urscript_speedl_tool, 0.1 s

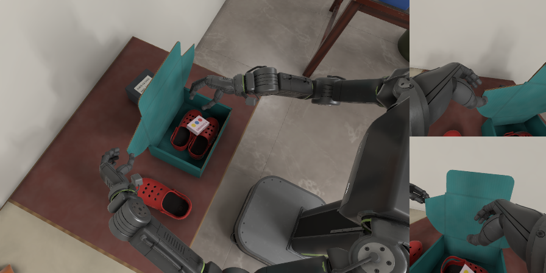R 23 723 405, -62 69 -37, -76 -42 50, 35, tips 13 15 105, 17 62 106, 3 63 105, -11 62 102, -23 65 92. L -178 716 232, 23 53 82, 96 0 -27, 28, tips 13 -19 104, 18 -60 105, 3 -60 105, -10 -60 102, -23 -62 92. Base. Camera 966, 5 93 37, 100 -6 0

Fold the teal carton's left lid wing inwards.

speedl(in_tool([0.095, 0.153, -0.129, -0.34, -0.31, -0.32]), a=5) # right
rq_move(157) # right
set_thumb([0.000, 0.000, 0.000]) # right
set_index([0.000, 0.000, 0.000]) # right
set_middle([0.000, 0.000, 0.000]) # right
set_ring([0.000, 0.000, 0.000]) # right
set_little([0.000, 0.000, 0.000]) # right
speedl(in_tool([0.000, 0.000, 0.000, 0.00, 0.00, 0.00]), a=5) # left
rq_move(164) # left
set_thumb([0.000, 0.000, 0.000]) # left
set_index([0.000, 0.000, 0.000]) # left
set_middle([0.000, 0.000, 0.000]) # left
set_ring([0.000, 0.000, 0.000]) # left
set_little([0.000, 0.000, 0.000]) # left
set_base([0.000, 0.000, 0.00])
